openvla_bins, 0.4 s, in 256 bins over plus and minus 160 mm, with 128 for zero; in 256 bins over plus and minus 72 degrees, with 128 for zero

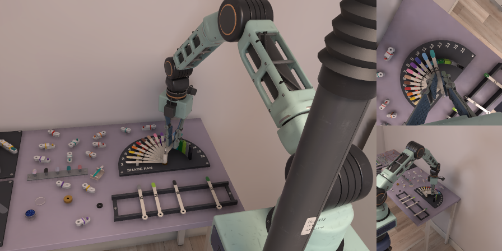R -53 53 1247, -9 81 58, 91 30 -29, 15. Base. Camera 1626, 9 -81 -58

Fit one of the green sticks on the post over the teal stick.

156 128 91 129 120 122 28 128 128 128
